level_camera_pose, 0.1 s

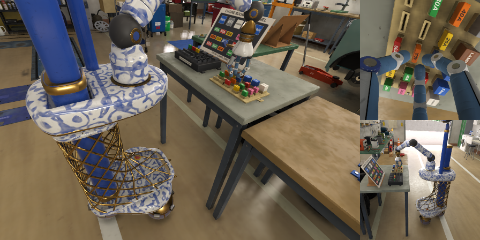R 290 337 779, 0 100 0, 93 0 38, 16, tips 0 -25 147, 10 6 147, -10 5 147. Base. Camera 1254, 4 63 77, 100 -7 0
R573584445500600500593500538016t500500500i500500500m500500500 B500500500

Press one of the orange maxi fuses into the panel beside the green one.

R572584444500600500600500503016t500500501
